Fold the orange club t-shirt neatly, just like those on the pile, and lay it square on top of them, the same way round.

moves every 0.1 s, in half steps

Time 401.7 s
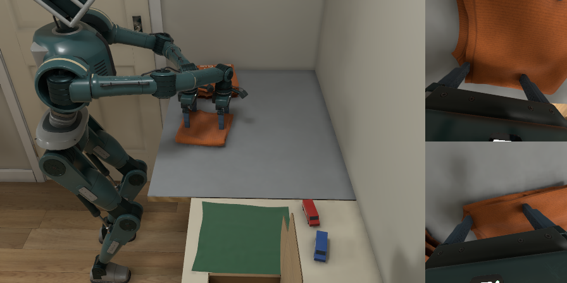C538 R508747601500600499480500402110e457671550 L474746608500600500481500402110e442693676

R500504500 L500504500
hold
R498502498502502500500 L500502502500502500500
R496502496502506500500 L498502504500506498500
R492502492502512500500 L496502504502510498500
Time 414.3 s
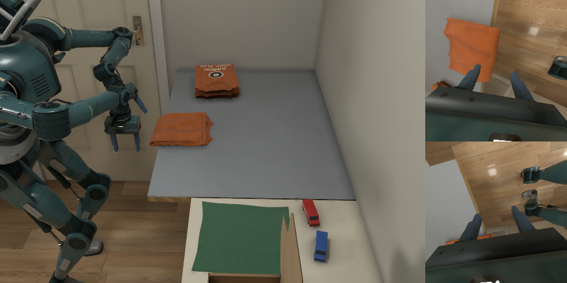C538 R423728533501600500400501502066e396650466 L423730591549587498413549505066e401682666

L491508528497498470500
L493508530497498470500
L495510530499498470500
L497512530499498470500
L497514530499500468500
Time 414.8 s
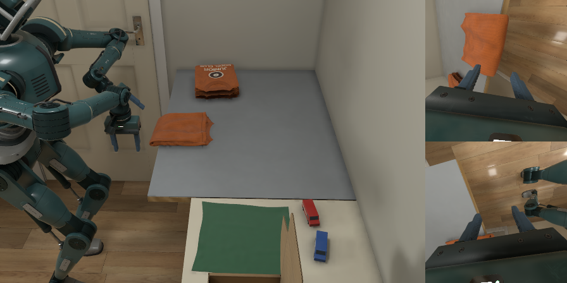C538 R423728533501600500400501502066e396650466 L422732599571571498430571502066e393686673

L499516532499500468500
L499520532499500468500e467516525
L501524532499500470500e467514523
L501528534499500470500e467516521
L499532536499500468500
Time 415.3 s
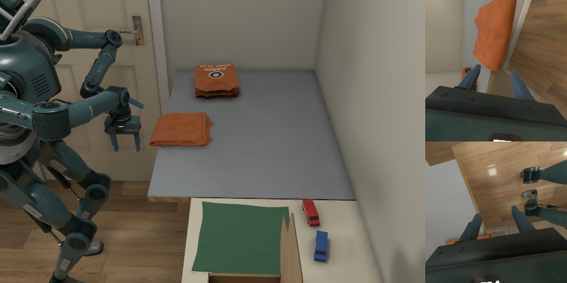C538 R423728533501600500400501502066e396650466 L421739607588548497452588502066e384691680

L499534534499500468500
L501534534499500470500
L501532530499500472500
L501530528499500476500
L501522520499500482500
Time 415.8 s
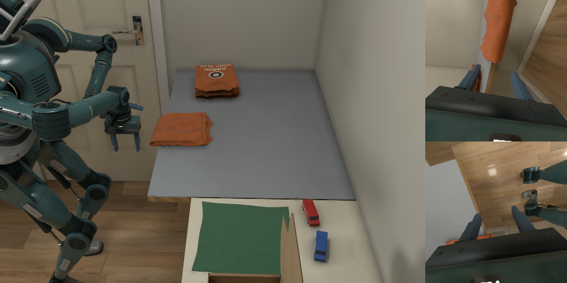C538 R423728533501600500400501502066e396650466 L421747616597525496475597501066e377696682

L500516514500500488500
L500508506
hold
L500500500
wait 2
R498502504502498500500
R496504512506496502500
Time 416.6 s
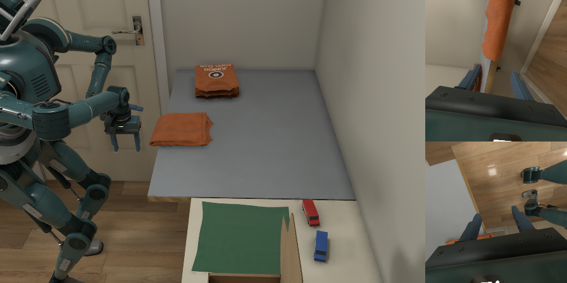C538 R423728533501600501400501502066e396650466 L421749617598521496479598501066e376698682

R491508522510490504500
R485514535516484503500e504510504
R480516547522480505500e504514502
R474516559528476505500e504522500
R470516571534474505500e506528504
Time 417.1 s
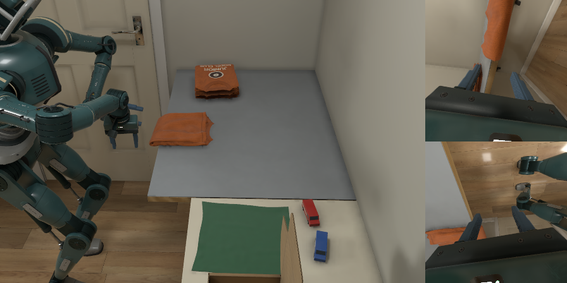C538 R419731544496598517401498487066e397654467 L421749617598521496479598501066e376698682

R467514581540470503500e506534504
R463508589546468500500e504538500
R457500595554468498500e502542500
R459490599558470496500e502544502
R459480603562474492500e502550506
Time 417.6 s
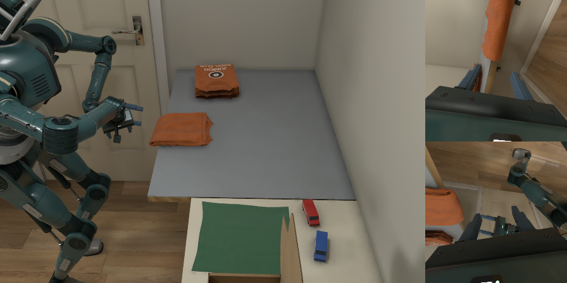C538 R409732567486583554408511461066e399664468 L421749617598521496479598501066e376698682

R465470601566478486500e500552506
R471458595567484482500e496558504
R481448587567494476500e492560502
R490442576567504472500e490562506
R504438564565512470500e486564504
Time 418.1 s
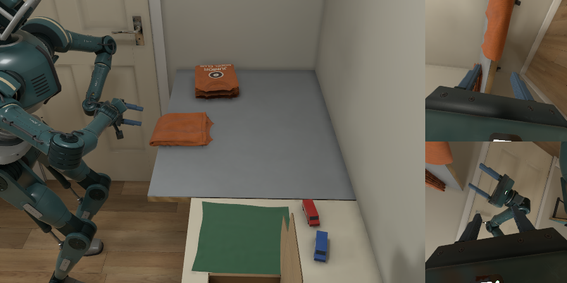C538 R403721591492541591419550470066e398678469 L421749617598521496479598501066e376698682

R520438547559522468500
R531442531551534466500e480566507
R541448515545544467500e478564507
R550460496535552467500e476560509
R557474480523556469500e470560507
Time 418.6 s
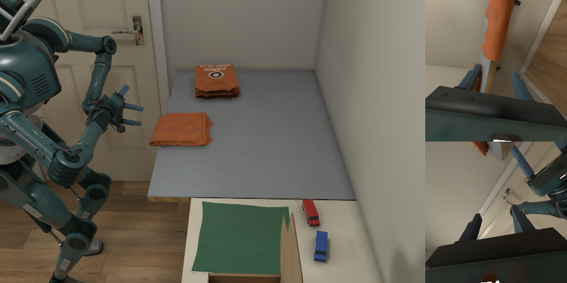C538 R411707598529497596438576521066e393695471 L421749617598521496479598501066e376698682

R559490464513562474500e468560507
R556506450501566480500e466558509
R552520440492566486500e466554509
R546534432484564491500e464550509
R534544427476562495500e462546509
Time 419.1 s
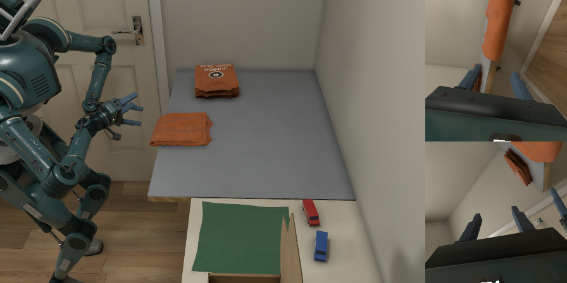C538 R425710584575490566473585545066e384709473 L421749617598521496479598501066e376698682

R522552425470558501500e464542509
R512556426466552507500e464538509
R504558426464546511500e466534507
R494556428462542513500e468530507
R488554436464536515500e470528509
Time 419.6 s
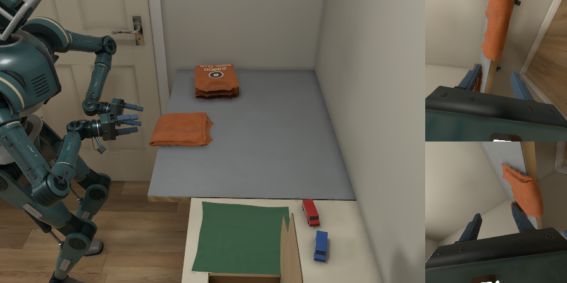C538 R427725564596510526483595525066e375718475 L421749617598521496479598501066e376698682

R482548443467530517500e472524507
R480544449471524517500e474520505
R481536459474520515500
R481528467478516513500
R485522474484510511500
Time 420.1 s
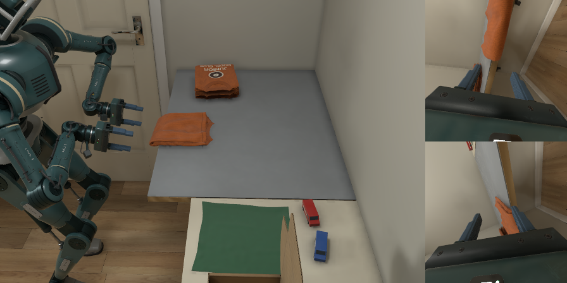C538 R421736552596528501472596505066e369723476 L421749617598521496479598501066e376698682

R489514484490506506500
R496506492
R498502498498502502500
hold
R500500500500500500500
